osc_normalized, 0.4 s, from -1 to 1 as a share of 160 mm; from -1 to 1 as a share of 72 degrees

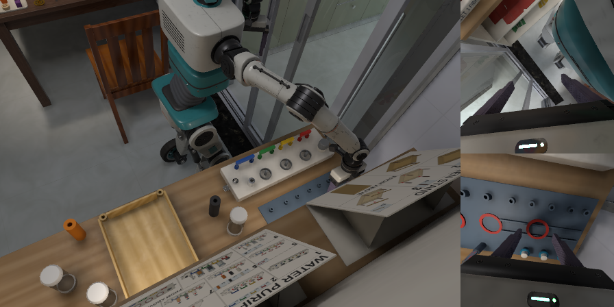R 259 -723 50, -1 -19 -98, 100 -6 0, 82. L 241 -39 228, 0 0 -100, -84 54 -1, 128. Base. Camera -467 -891 1164, 34 40 -85, 84 -53 9

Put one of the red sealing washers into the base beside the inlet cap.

[-0.006, -0.017, -0.056, 0.000, -0.001, 0.003, -0.29, 0.000, 0.000, 0.000, 0.000, 0.000, 0.000, -1.00, 0.000, 0.000, 0.000]
